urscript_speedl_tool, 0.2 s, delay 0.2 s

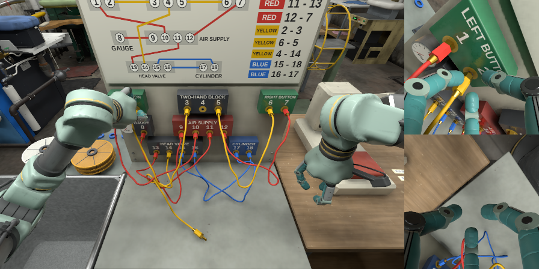R 291 437 292, 13 99 4, -93 14 -33, 28, tips 0 -22 147, 19 11 147, -19 11 147. L -211 337 513, 1 52 85, 2 -85 52, 25, tips 0 23 145, 17 -10 146, -18 -10 147. Base. Head 0 40. Camera 1535, 0 65 76, 100 0 0

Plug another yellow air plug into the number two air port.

speedl(in_tool([0.000, 0.000, 0.000, 0.00, 0.00, 0.00]), a=5) # right
rq_move(205) # right
set_thumb([0.000, 0.000, 0.000]) # right
set_index([0.000, 0.000, 0.000]) # right
set_middle([0.000, 0.000, 0.000]) # right
speedl(in_tool([0.000, -0.017, 0.009, 0.00, 0.00, 0.00]), a=5) # left
rq_move(202) # left
set_thumb([0.000, -0.007, -0.001]) # left
set_index([-0.005, 0.003, 0.000]) # left
set_middle([0.006, 0.003, -0.001]) # left
set_base([0.000, 0.000, 0.00])
set_head([0.00, 0.00])
